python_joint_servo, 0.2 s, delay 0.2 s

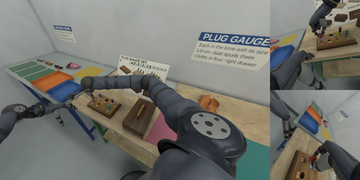R joints 75 29 -78 88 39 -75 52, 662 -126 988, 8 -16 -98, 99 10 7, 1, tips 15 36 124, 16 60 125, 7 45 63, -10 42 56, -22 42 51. L joints 69 24 -71 61 99 -59 -20, 637 48 944, -24 -23 -94, -62 78 -3, 96, tips 15 12 123, 21 -106 124, 4 -106 125, -13 -107 122, -28 -104 102. Torso joints 733. Base. Head -41 41. Camera 113 -56 1452, 56 -50 -66, -66 -75 0
right.servo_j([1.310, 0.512, -1.369, 1.538, 0.680, -1.310, 0.914])
right.gripper.move(0.001)
right.move_thumb(0.015, 0.036, 0.124)
right.move_index(0.016, 0.060, 0.125)
right.move_middle(0.007, 0.045, 0.063)
right.move_ring(-0.010, 0.042, 0.056)
right.move_little(-0.022, 0.042, 0.051)
left.servo_j([1.210, 0.412, -1.237, 1.058, 1.733, -1.022, -0.352])
left.gripper.move(0.096)
left.move_thumb(0.015, 0.012, 0.123)
left.move_index(0.021, -0.106, 0.124)
left.move_middle(0.004, -0.106, 0.125)
left.move_ring(-0.013, -0.107, 0.122)
left.move_little(-0.028, -0.104, 0.102)
torso.move(0.733)
base.move(0.000, 0.000, 0.000)
head.move(-0.722, 0.723)

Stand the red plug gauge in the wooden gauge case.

right.servo_j([1.317, 0.513, -1.399, 1.532, 0.682, -1.289, 0.932])
right.gripper.move(0.000)
right.move_thumb(0.016, 0.049, 0.120)
right.move_index(0.018, 0.047, 0.121)
right.move_ring(-0.011, 0.042, 0.057)
left.servo_j([1.211, 0.412, -1.237, 1.059, 1.733, -1.023, -0.351])
